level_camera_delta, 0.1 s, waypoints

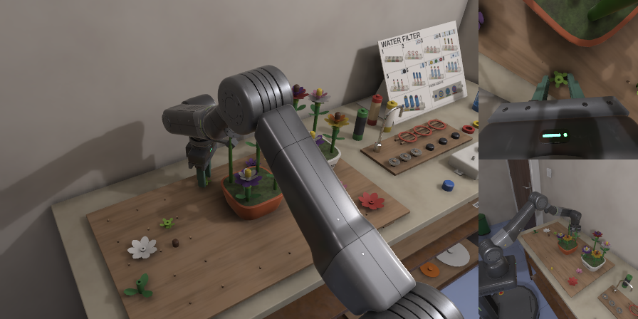R -101 757 908, -1 100 0, -26 0 -97, 36. Base. Camera 794, 0 60 80, 100 0 0

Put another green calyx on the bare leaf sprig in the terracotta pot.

R504458500500499500498 B500500500
